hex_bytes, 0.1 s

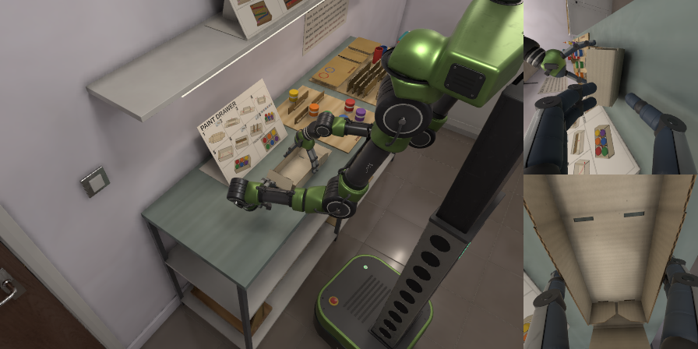R 145 1157 1137, -12 98 -13, 80 2 -60, 126, tips 0 -76 146, 12 76 146, -12 77 145. L 7 1124 948, 54 44 72, -26 90 -35, 40, tips 0 29 146, 12 -28 147, -12 -28 147. Base. Camera 2062, -1 74 68, 100 2 0

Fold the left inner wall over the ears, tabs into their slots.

8008008008008008000C3800800800800800800800800800800833883800800800C0D8007F380080080D80080080D800800800800
